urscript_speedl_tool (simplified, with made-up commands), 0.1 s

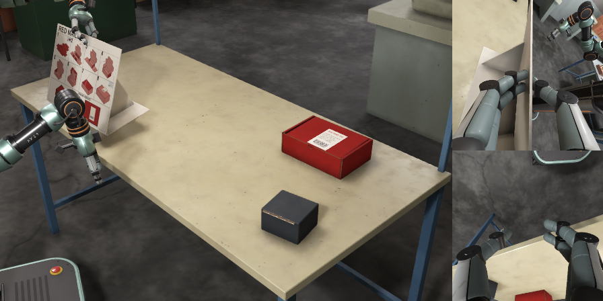R -396 930 1397, 16 99 6, -33 0 94, 50, tips 0 -34 146, 12 33 147, -12 33 147. L -512 741 1961, 28 56 -78, -65 -48 -59, 0, tips 0 7 145, 12 -6 147, -12 -8 147. Base. Camera 1048, -1 52 85, 100 3 0

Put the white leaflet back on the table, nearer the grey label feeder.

right: speedl(in_tool([0.000, 0.000, 0.000, 0.00, 0.00, 0.00]), a=5)
right: rq_move(154)
right: set_thumb([0.000, 0.000, 0.000])
right: set_index([0.000, 0.000, 0.000])
right: set_middle([0.000, 0.000, 0.000])
left: speedl(in_tool([-0.001, 0.003, -0.001, 0.00, 0.00, 0.00]), a=5)
left: rq_move(255)
left: set_thumb([0.000, 0.000, 0.000])
left: set_index([0.000, 0.000, 0.000])
left: set_middle([0.000, 0.000, 0.000])
set_base([0.043, -0.109, -0.01])
